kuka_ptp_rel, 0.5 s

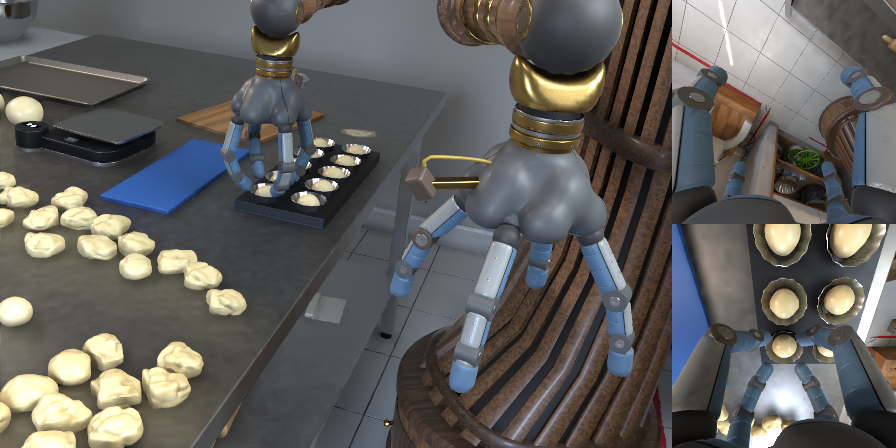R joints 15 43 -79 75 42 -87 -45, 645 49 54, 0 0 -100, -21 98 0, 57, tips 0 -39 179, 38 0 179, 0 38 179, -37 0 179. L joints -1 49 79 88 -48 -97 55, 533 678 165, 0 0 -100, 71 -71 0, 195, tips 0 110 179, 110 0 179, 0 -110 179, -110 0 179. Torso joints 517. Base. Camera 887 1231 543, -27 -86 -42, -96 26 9

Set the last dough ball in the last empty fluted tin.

R: PTP_REL {A1 3.36, A2 1.75, A3 -0.12, A4 9.39, A5 1.73, A6 -7.24, A7 3.12}
R: GRIP(89.8)
R: SET_thumb({thumb_x 0.0, thumb_y -4.5, thumb_z 0.3})
R: SET_index({index_x 4.6, index_y 0.0, index_z 0.1})
R: SET_middle({middle_x 0.0, middle_y 3.6, middle_z 0.1})
R: SET_ring({ring_x -3.8, ring_y 0.0, ring_z 0.1})
L: PTP_REL {A1 -0.03, A2 -0.01, A3 0.02, A4 0.05, A5 0.02, A6 -0.01, A7 -0.02}
